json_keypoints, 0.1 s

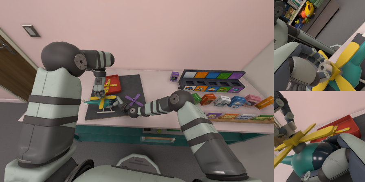R 450 256 73, -19 97 -17, 98 20 0, 66, tips 13 0 104, 18 77 106, 3 80 105, -10 76 102. L 444 274 155, 0 0 -100, 99 11 0, 13, tips 13 -24 104, 20 -50 104, 5 -50 104, -9 -34 53. Base. Head 8 49. Camera 133 13 591, 65 9 -76, 14 -99 0
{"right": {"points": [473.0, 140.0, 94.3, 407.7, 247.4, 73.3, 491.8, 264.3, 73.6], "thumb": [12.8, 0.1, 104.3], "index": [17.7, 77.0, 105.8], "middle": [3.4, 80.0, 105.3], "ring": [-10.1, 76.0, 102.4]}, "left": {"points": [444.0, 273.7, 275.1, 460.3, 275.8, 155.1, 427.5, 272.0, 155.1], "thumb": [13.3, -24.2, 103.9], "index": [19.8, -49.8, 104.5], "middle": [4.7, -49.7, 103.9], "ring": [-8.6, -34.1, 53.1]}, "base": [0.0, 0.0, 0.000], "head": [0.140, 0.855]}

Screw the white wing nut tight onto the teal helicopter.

{"right": {"points": [473.0, 139.8, 94.4, 414.9, 248.6, 73.2, 484.7, 262.6, 73.4], "thumb": [14.6, 31.3, 101.4], "index": [16.6, 61.0, 104.8], "middle": [3.4, 70.6, 105.2], "ring": [-10.2, 72.0, 102.4]}, "left": {"points": [442.8, 273.3, 275.4, 452.5, 271.5, 155.4, 432.8, 275.3, 155.4], "thumb": [15.6, -52.8, 91.4], "index": [17.9, -37.4, 99.6], "middle": [4.7, -37.7, 97.9], "ring": [-8.6, -34.1, 51.1]}, "base": [0.0, 0.1, 0.000]}
